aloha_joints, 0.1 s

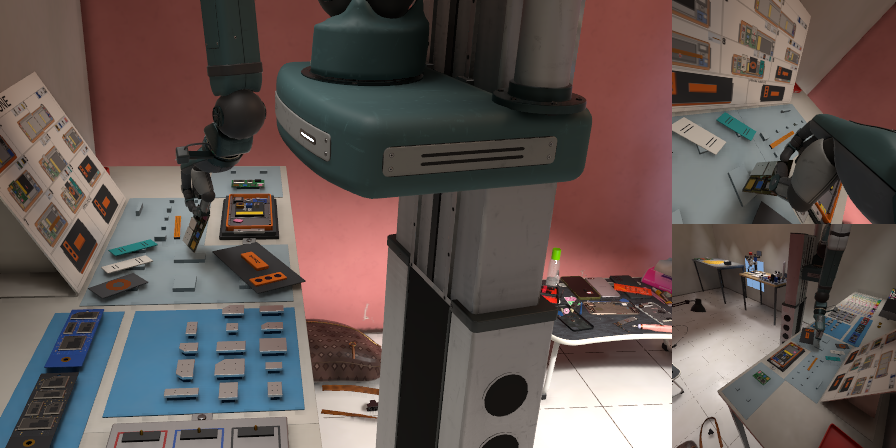R joints 72 59 132 -50 7, 206 -382 73, 9 -3 -100, 22 -97 5, 0, tips 18 35 106, 19 56 108, 6 44 65. Torso joints 803. Base. Camera 355 767 527, -31 -87 -38, -95 32 3
[1.252, 1.022, 2.297, -0.872, 0.122, 0.00, 0.018, 0.035, 0.106, 0.019, 0.056, 0.108, 0.006, 0.044, 0.065, 0.803, 0.000, 0.000, 0.000]

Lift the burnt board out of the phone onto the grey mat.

[1.226, 1.108, 2.251, -0.913, 0.123, 0.00, 0.018, 0.039, 0.105, 0.019, 0.052, 0.106, 0.006, 0.045, 0.064, 0.803, 0.000, 0.000, 0.000]
